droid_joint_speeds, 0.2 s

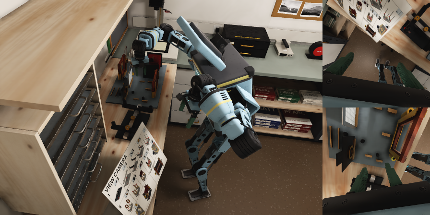R joints 126 56 -99 107 104 -94 135, 446 -293 222, -2 1 -100, -99 -10 2, 44. L joints 143 68 -83 132 115 -104 67, 317 289 353, 26 0 -97, 0 -100 0, 110. Torso joints 479. Base. Camera 631 1067 1175, -18 -71 -68, -98 21 3

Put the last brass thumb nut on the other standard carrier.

[-0.04, 0.07, 0.02, -0.17, -0.05, -0.05, -0.44, 0.60, 0.01, -0.02, 0.00, 0.00, 0.01, 0.00, 0.02, 0.00, 0.000, 0.000, 0.000, 0.00]
